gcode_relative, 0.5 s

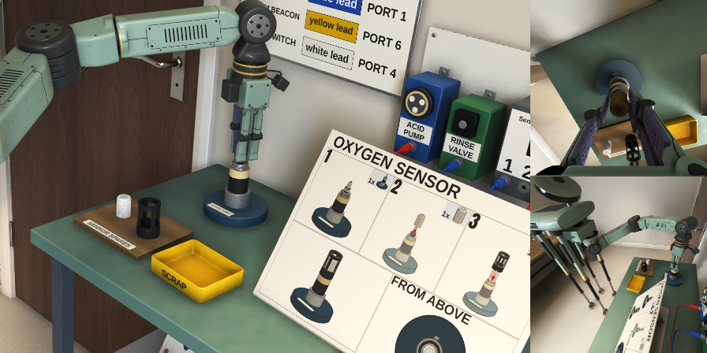R 826 1 142, 0 0 -100, -33 -94 0, 32. Base. Camera -187 -857 688, 72 56 -41, 65 -75 11

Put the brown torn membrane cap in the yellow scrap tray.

G91 G1 X0.3 Y-0.8 Z-0.3 A0.0 B0.0 C-56.5 S32.2
